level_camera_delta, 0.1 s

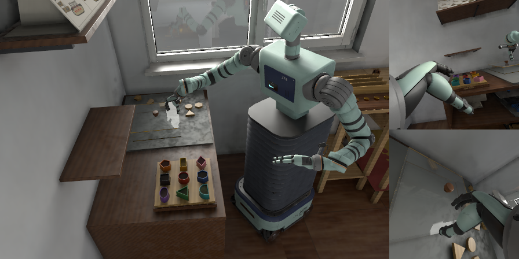R -171 883 1263, 0 100 -1, -82 1 57, 57, tips 13 5 105, 20 74 105, 5 74 106. L 321 842 800, -62 62 48, 78 53 33, 81, tips 13 10 103, 18 -89 104, 3 -90 105. Base. Camera 1005, -4 63 78, 100 6 0

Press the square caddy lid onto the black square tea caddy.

R475502560501525500501t500499500i500500500m500500500 L500500500500500500500 B500500500
